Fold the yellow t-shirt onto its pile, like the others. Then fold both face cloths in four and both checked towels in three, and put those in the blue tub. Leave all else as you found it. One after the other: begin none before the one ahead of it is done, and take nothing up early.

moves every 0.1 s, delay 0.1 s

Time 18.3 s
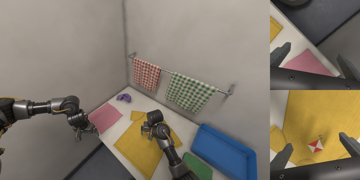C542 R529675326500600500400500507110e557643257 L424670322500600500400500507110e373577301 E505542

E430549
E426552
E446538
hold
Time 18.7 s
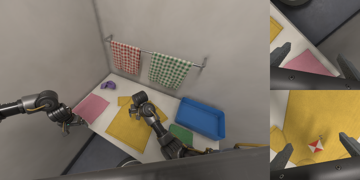C553 R501671332500600500402500480110e547639274 L402666300500600500402500480110e357574266 E489553

hold
hold
hold
hold
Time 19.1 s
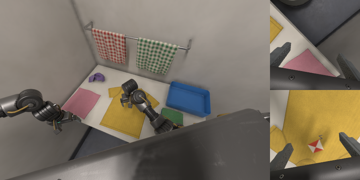C556 R494670333500600500404500474110e544638277 L397665294500600500404500474110e355573258 E485556

hold
R500499501 L501499500500503500500
R500498503501501500500 L501498500500506500500
R500497506502502500500 L502497501500509500500
R500496507502503499496 L503496501500512500496
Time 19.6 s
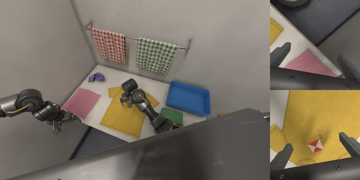C556 R494669334500600501403500475110e544638279 L398665294500600500402500479110e356572258 E485556

R500495508502503499500 L504496502500515500500
R500495509503503500494 L504496502500517500494
R500495509503503500500 L504496501500517500500e501491507
R500495509503503499500 L504495501500516500500e501488508
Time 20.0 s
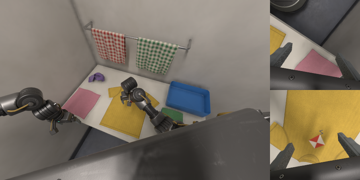C556 R494667337501600505402502479104e545637282 L399663295500600500400500503104e356570260 E485556

R500495509503503499500 L504495501500516500500e502492507
R500496509503503500496 L505496501500517500496e502495506
R499495509503503500500 L505496501500517500500
R499495509503503500500 L505495501500517500500
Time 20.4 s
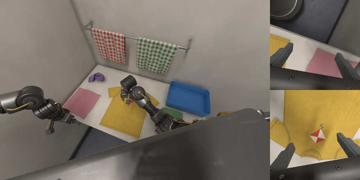C556 R494665341502600509401504484100e545636285 L401661295500600500404500528100e357568263 E485556

R499495509503503500500 L505496501500517500500
R499495509503504499496 L505496502500516500496
R499495509503504499500 L505496502500516500500
R499496509503503500500 L505496501500517500500
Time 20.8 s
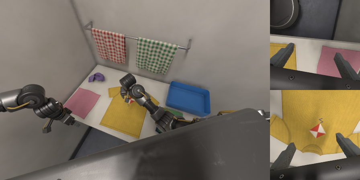C556 R494663345504599513401505489096e546635289 L403659296500600500414500551096e358567265 E485556

R499496509503503500500 L506496501500517500500e503492508
R499496509503503499496 L506496501500517500496e504489510
R499496509503503499500 L506496501500517500500e505490510
R499496509502503500500 L506497501500516500500
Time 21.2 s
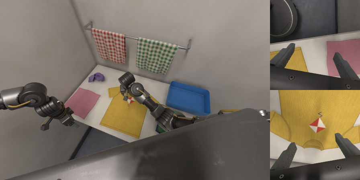C556 R493662349505598518400506494092e546633293 L406658296500600500430500571092e359563268 E485556

R498495508502503500500 L506497501500516500500
R498496508503503500497 L506496501500517500497
R498496509503503500500 L506496501500517500500
R499496508503503499500 L507497501500516500500
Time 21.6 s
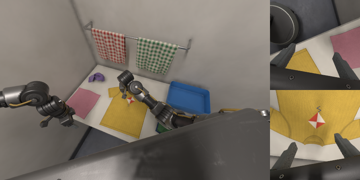C556 R492660353506598521400507499089e546632296 L408656297500600500450500587089e360562270 E485556

R499496508503503499500 L507497501500517500500
R499497509503504500496 L507497502500517500496
R498496509503504500500 L507497502500516500500
R498496508503503499500 L507498501500516500500
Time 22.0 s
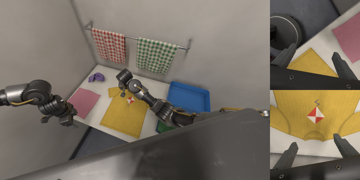C556 R491658357508596525400507505085e546630300 L411655297500600500474500596085e362562273 E485556

R498496508503503499500 L507498501500517500500
R498497508503503500496 L507497501500517500496
R498497508502503500500 L507497501500517500500
R497497508501502500500 L507498501500517500500e504495507
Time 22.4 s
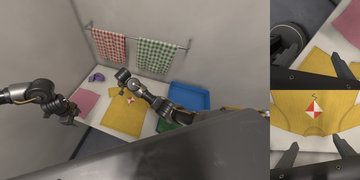C556 R491657360511595529401508510081e546628303 L414654298500600500499500600081e364561276 E485556

R497497508501502501500 L507498501500516500500
R497497508501502501496 L508498501500516500496
R498497508501502501500 L508498501500517500500
R498497508501502501497 L508497501500517500497e507494509
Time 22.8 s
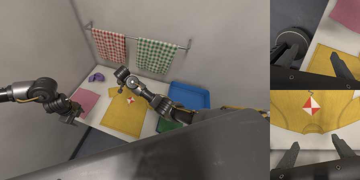C556 R489656364511595530401507513077e544626305 L417653298500600500524500597077e366560279 E485556

R497497508501502500500 L508498501500516500500e508492510
R497497508501502500500 L509498501500516500500
R497497508501502501500 L509498500500517500500
R497496508501502501496 L509497501500517500496
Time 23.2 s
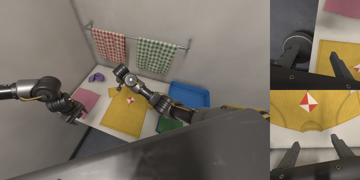C556 R488655367511595530402506516074e542624307 L421653299500600500548500588074e369558283 E485556

R497497508501502500500 L509498501500517500500
R497497507501502500500 L509498501500517500500
R497497507501502501500 L510498501500516500500
R497497508501502501496 L510498501500516500496
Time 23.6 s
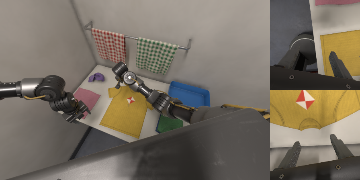C556 R487653371512594531402506519070e540622309 L425652299500600500569500573070e372558286 E485556

R497498508501502501500 L510498500500517500500
R497498508501503501500 L510498500500517500500
R496497508 L511498501500517500500
R496497508501502500496 L511499501500516500496
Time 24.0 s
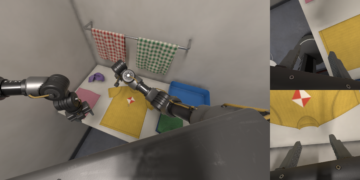C556 R485652374511594532403504523066e538619311 L429651300500600500585500553066e376557289 E485556

R496497507501502500500 L511499500500517500500
R496498507501502501500 L511498500500517500500
R496497508501502501500 L511498501500517500500e510495509
R497498508501502501495 L511499500500516500495e511496509
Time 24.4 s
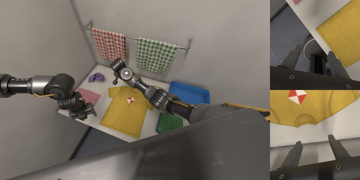C556 R483651378512594533404503526062e536617313 L434650300500600500595500530062e380557293 E485556

R496498507501502501500 L512499500500517500500e512493510
R496498507501502500500 L512499500500517500500e513489511
R496497508501502500500 L511498501500517500500e512489510
R496498507501502501496 L511499500500516500496
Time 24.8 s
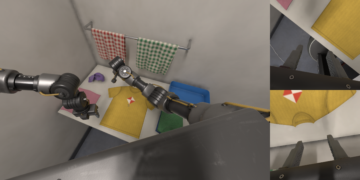C556 R482650381512593534404502529057e533614315 L439650300500600500600500505057e386553297 E485556

R495498507501502501500 L512499500500516500500
R495498507501502500500 L512499501500516500500
R496498507501502500500 L512499501500516500500
R497499506501502501500 L510499500500514500500
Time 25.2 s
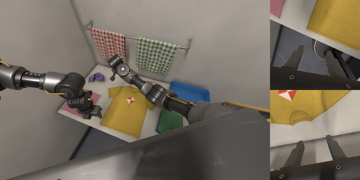C556 R480649384513593534405501532053e531611316 L444649300500600500598500480053e391553301 E485556

R497499505 L508499500500510500500
R498499503501501500497 L506499500500507500497
R499499501 L503500500500504500500
hold
